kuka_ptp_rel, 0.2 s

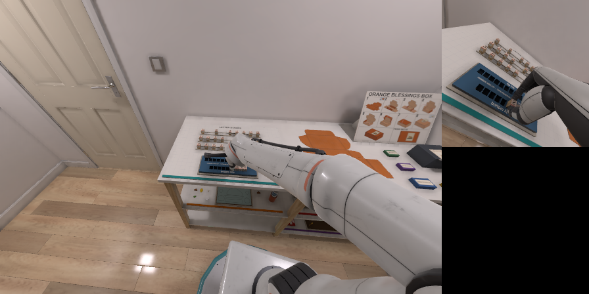R joints -36 -9 133 -47 30 49, 477 245 58, 3 0 -100, 98 17 3, 5, tips 22 48 176, 22 85 178, 9 64 89, -14 61 80, -31 60 72. Torso joints 363. Base. Camera 19 179 633, 69 19 -70, 27 -96 0

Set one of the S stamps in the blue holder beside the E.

PTP_REL {A1 0.01, A2 0.72, A3 0.44, A4 -1.30, A5 -1.04, A6 2.01}
GRIP(0.0)
